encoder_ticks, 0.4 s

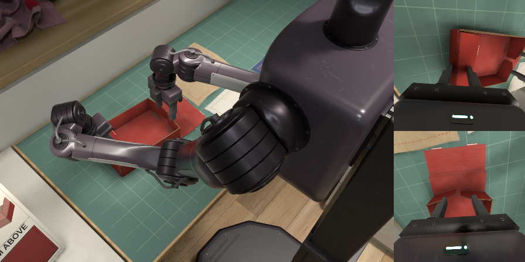R joints 17 -8 -19 77 -15 -95 -47, 506 -36 67, 0 1 -100, -99 13 0, 59. L joints 30 -11 38 62 -71 -100 -143, 534 184 64, -5 -34 -94, -12 -93 34, 36. Torso joints 821. Base. Camera -75 503 979, 39 -47 -79, -74 -67 3
2238,1961,1835,2925,1872,966,1512,59,2389,1927,2476,2750,1241,911,418,36,821,0,0,2048

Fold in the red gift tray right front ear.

2236,1962,1834,2918,1872,972,1512,61,2352,1958,2367,2774,1260,962,461,36,820,0,0,2048
